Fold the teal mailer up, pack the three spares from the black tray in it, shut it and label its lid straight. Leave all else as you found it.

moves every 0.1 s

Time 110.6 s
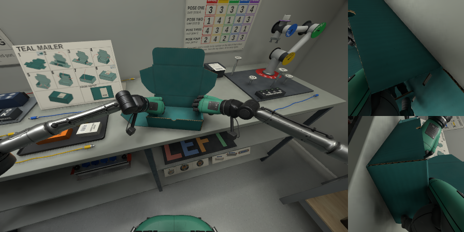C546 R533597355491570570403478509007t510541621i521562624m504562624r487565621l472568610e616562257 L477601359480563575403478493000t517464606i519449609m507453563r489457555l478458551e398558273 E500536

hold
R503518502r500499500
R503520502
R503523502i500501500
R503524502
Rt506507498
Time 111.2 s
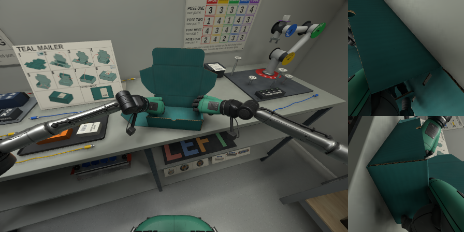C545 R533597355490571570403478509007t510540621i521562624m504562624r487565621l472568610e616562258 L477601360480563575403478492000t517464606i519449609m507453563r489457555l478458551e398558273 E500536

hold
hold
hold
hold
hold
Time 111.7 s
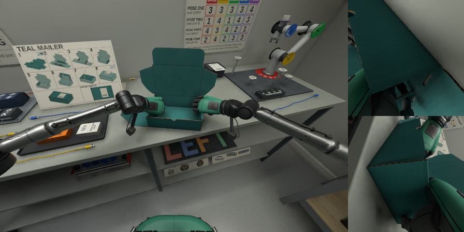C545 R533597355490571570403478509007t511540621i521562624m504562624r487565621l472568610e616562258 L477601360480564575403478492000t517464606i519449609m507453563r489457555l478458551e398558273 E500536

hold
R503516502
R503509502t506515495i500496499m501495499r500498499
R503503503t507523490i499491497m501493498r501496499
R502497502t505518493i500494498m500494498r500497499
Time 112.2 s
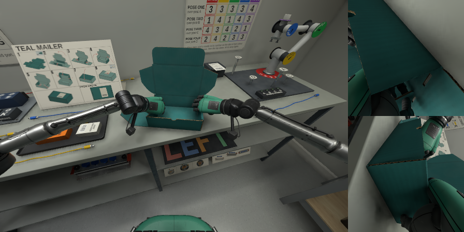C546 R533597354491571569403479509004t512542622i521560623m504562625r488565621l473568610e616561257 L477601359480564575403478493000t518464606i519449609m507453563r489457555l478458551e398558272 E500536

R500496502503500499500t501505498i500499500m500498499r500499500l500499500
R498496501503500499500t499498500i500502501m499501500r500501500l499500500
R496497500502500498500t499498500i500503501m500502500r500502500l499502500 L500506500501500500500
R495499499t499498499i500504500m500502499r500503500l500503500 L500505500503500499500t504482488i503512490
R495500499501501498500t499499500i500504500m500503500r500503500l500503500 L500505501504500499500
